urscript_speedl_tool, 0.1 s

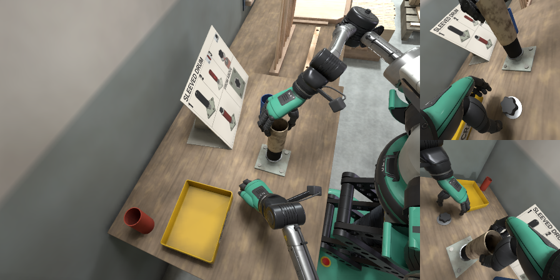R 127 579 411, 0 100 -1, -98 0 -18, 48, tips 15 15 125, 21 78 126, 4 77 126, -12 70 122, -28 72 109. L 55 707 238, -1 100 0, 45 0 -90, 72, tips 15 -3 124, 21 -90 126, 4 -91 125, -13 -90 122, -28 -92 108. Base. Camera 775, -12 82 56, 99 14 0

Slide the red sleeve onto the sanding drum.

speedl(in_tool([-0.015, 0.002, -0.194, 0.00, 0.00, 0.00]), a=5) # right
rq_move(168) # right
set_thumb([0.000, -0.011, 0.005]) # right
set_index([-0.001, 0.011, 0.000]) # right
set_middle([0.000, 0.000, 0.000]) # right
set_ring([0.000, 0.000, 0.000]) # right
set_little([0.000, 0.000, 0.000]) # right
speedl(in_tool([-0.200, -0.093, -0.080, -0.01, 0.01, -0.62]), a=5) # left
rq_move(64) # left
set_thumb([0.000, 0.000, 0.000]) # left
set_index([0.000, 0.000, 0.000]) # left
set_middle([0.000, 0.000, 0.000]) # left
set_ring([0.000, 0.000, 0.000]) # left
set_little([0.000, 0.000, 0.000]) # left
set_base([0.000, 0.000, 0.00])
